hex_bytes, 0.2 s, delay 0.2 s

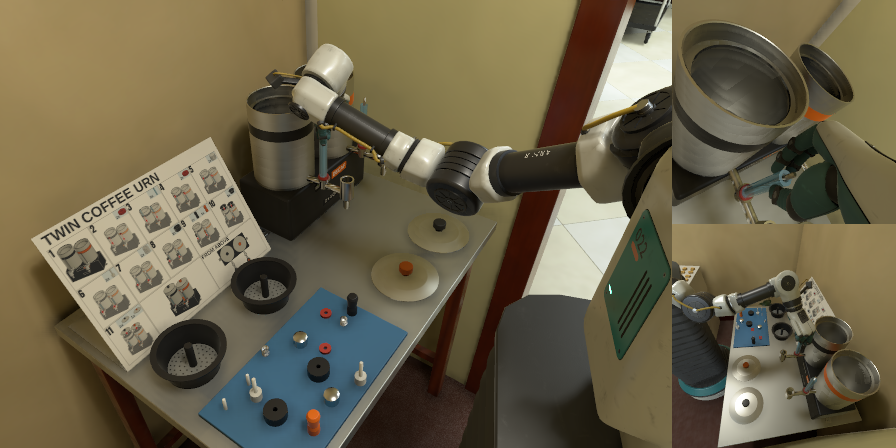R -25 559 975, 0 100 0, 1 0 100, 10, tips 15 34 124, 24 58 125, 6 58 125, -10 43 56, -22 42 51. Base. Camera 833, 0 64 77, 100 -1 0

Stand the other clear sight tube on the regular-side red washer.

800800800800800800D477FE7B680580283E80380083A805800800800800800800800800800
